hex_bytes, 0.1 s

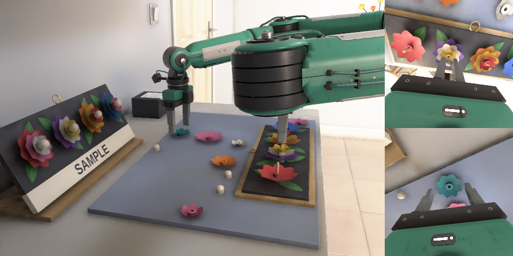R -47 373 1113, 1 100 -2, 50 1 87, 74. L 217 322 869, 0 100 -1, 30 0 96, 16. Base. Camera 418, -1 33 95, 100 2 0

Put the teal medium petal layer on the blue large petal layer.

80380081B80080080053280080181A81A7F37E3FFF800800800
